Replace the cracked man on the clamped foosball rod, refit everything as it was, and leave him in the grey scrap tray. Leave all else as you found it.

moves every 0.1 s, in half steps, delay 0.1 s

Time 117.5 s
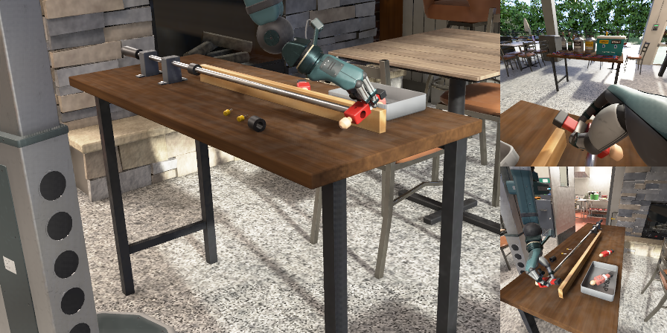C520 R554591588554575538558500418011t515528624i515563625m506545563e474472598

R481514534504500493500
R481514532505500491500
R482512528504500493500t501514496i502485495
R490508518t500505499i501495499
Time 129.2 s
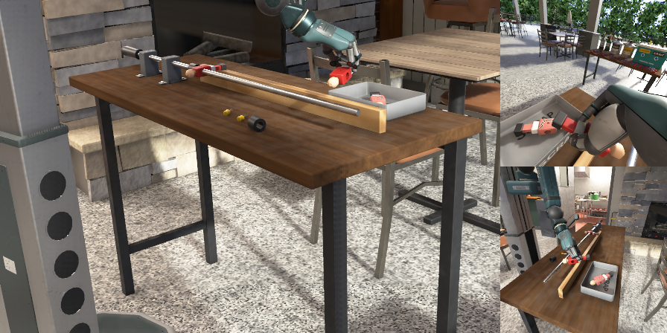C520 R552580618533585542579499438012t515527624i516562625m506545562e475457612

R532500369504526495500
R531502371504526495500
R529512377504524495500
R528524389504522495500
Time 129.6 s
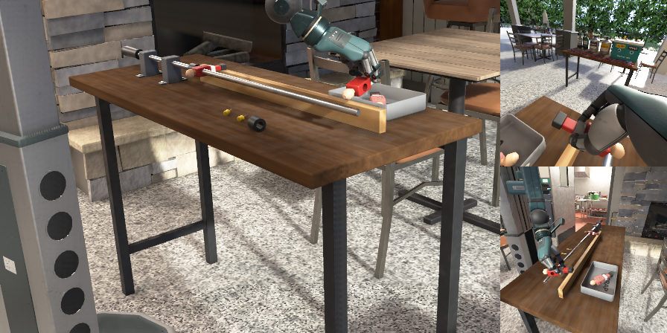C520 R559580592544582538566500424012t515527624i516562625m506545562e474463599

R518540418504516495500
R508550450503512497500
R494544487501504496500
R484526510501500498500t503518495
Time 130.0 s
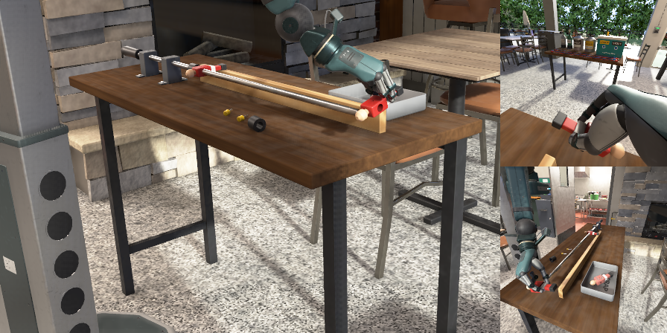C520 R563589578549580535557501418012t515527624i516562625m506545562e473475594

R486510512
R494502504
hold
hold
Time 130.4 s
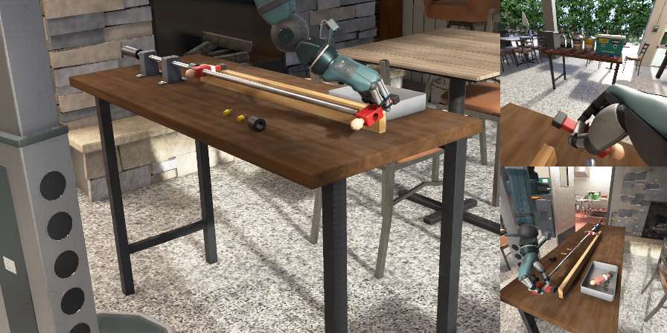C520 R561591580550579535558500418012t516527624i516562625m506545562e473475595

R494500506501500498500
R490500511
R489500515503502497500
R489500513
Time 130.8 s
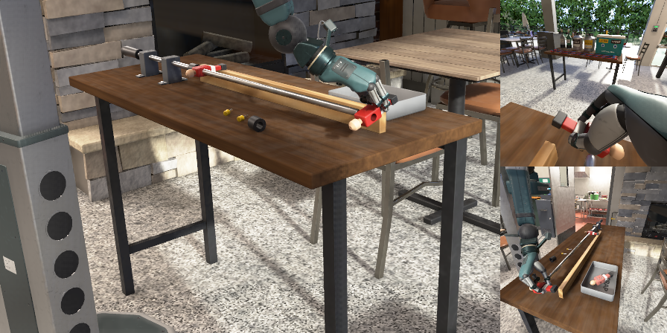C520 R559591581551578536558500418012t516527624i516562625m506545562e474474595

R489500513503500499500
R492498512
hold
hold
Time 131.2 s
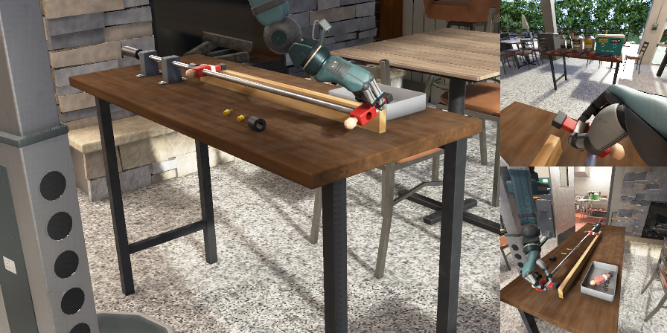C520 R557591584552577537557501418012t516527624i516562625m506545562e474473596

hold
R492502512501500496500
R483506526502498494500
R479508531502498494500
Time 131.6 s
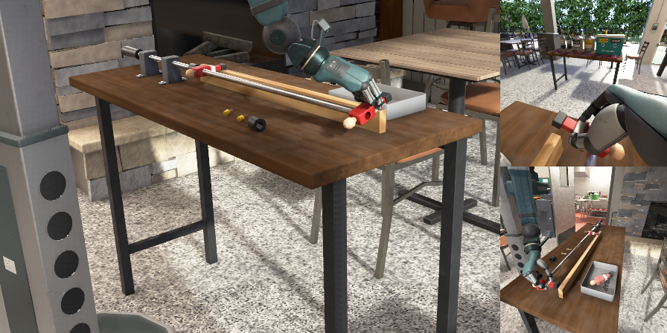C520 R556591585553576537557500418012t516527624i516562625m506545562e474473597

R479508531504500493500
R479508531506500494500
R479508531506500494500
R480508529504500493500
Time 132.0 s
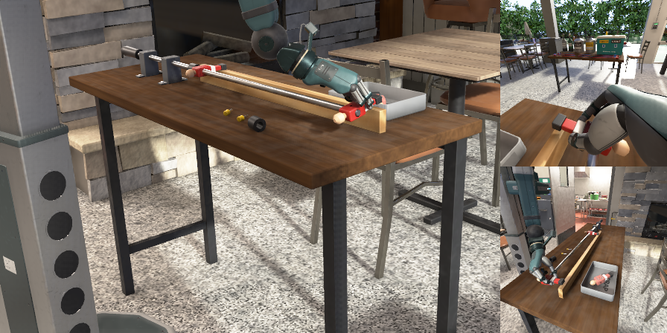C520 R552593591556573539558500418011t516527624i516562625m506545562e475474600

R481508527504500493500t501514497i501487496
R488506517t500505499i500495499
R495504509t500499500i500501500
Rt500497500i501503500
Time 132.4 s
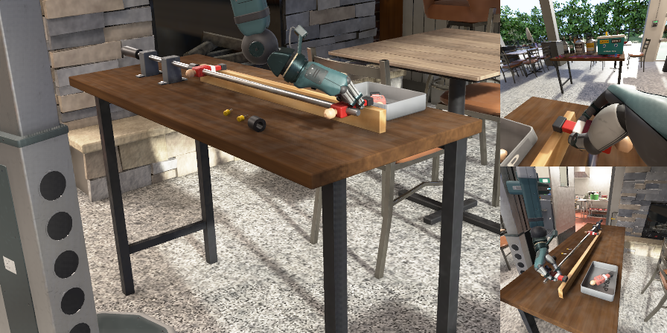C520 R549594596559570541558500418012t516527624i515563625m506545562e475475601

Rt500495500i501505500
Rt499491500i500511500m500499505
Rt499494500i499509500m500499506
Rt499497500m500499511
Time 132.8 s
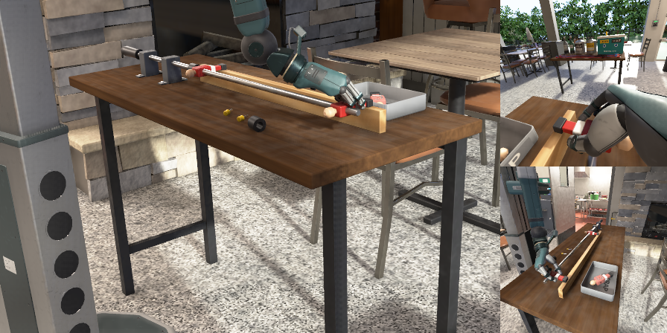C520 R549594596558570541558500418023t515520624i516571626m506544564e475475601

Ri500501500m500500509
Rt500501500m500501509
R497502501m499501508
R486500498501502503500m499501507
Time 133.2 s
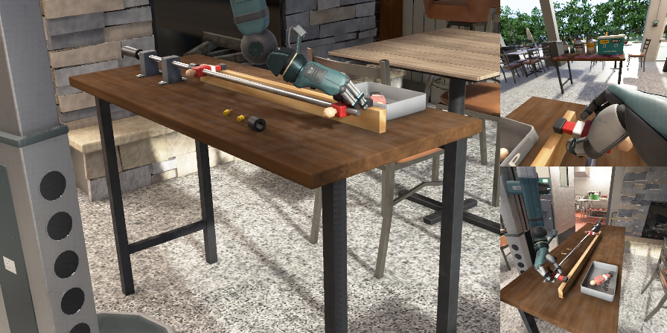C520 R549593596558570541558500418025t515519624i515574625m506543574e475475601

R473498498502502507500
R471496512503498516500m500501503
R474494529503494524500m500501503
R473492544502490532500m500499498
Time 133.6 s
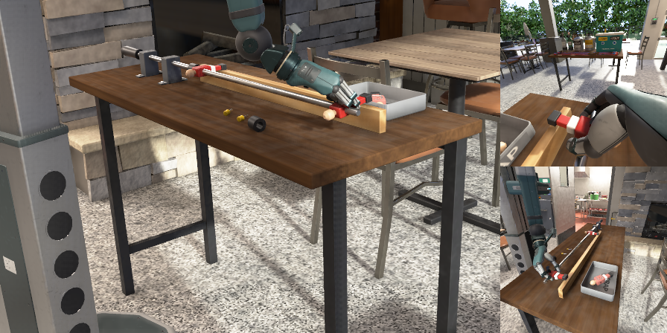C520 R544593597553574542558505419025t515519624i516575626m506544580e475469602

R468490553502488539500m500498497
R466488560504486546500m500498496
R464490566503484549500m500499498
R463490570502482551500m500500498
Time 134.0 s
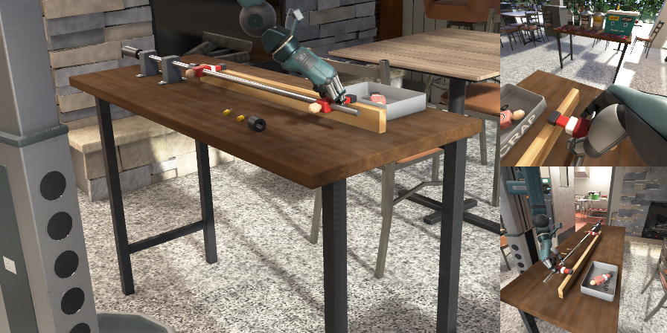C520 R536591608526584548561524424024t515519624i516574626m506543577e474457608

R460490571502480551500
R458492572502480547500
R454494577500478540500m500501499
R447496584499478523500
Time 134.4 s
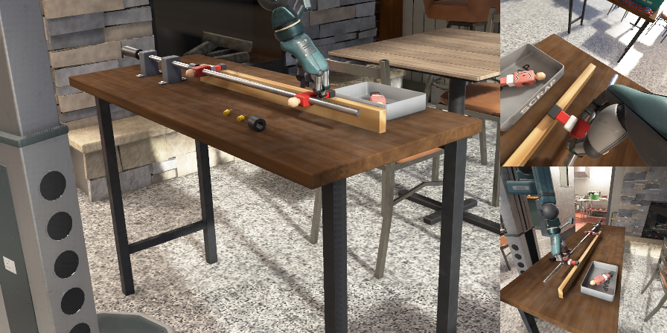C520 R526590622490586550559545433024t515519624i516574626m506543576e474452616

R442498588499480508500m500501499
R437500589499480502500
R435500588499478502500
R438500587500478500500
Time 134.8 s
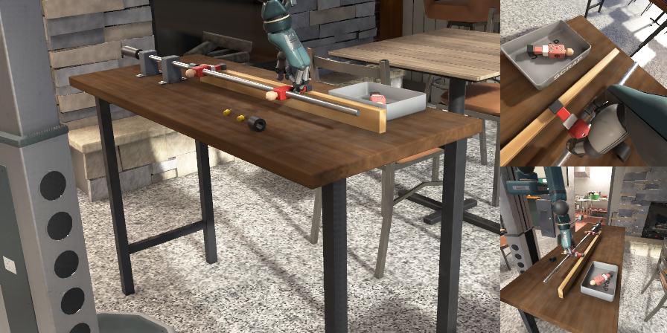C520 R513590640477586546565549442025t515519624i516574626m506544575e472448628

R442500582500480500500
R450500570500482500500
R461500557500486500500
R472500541500490500500
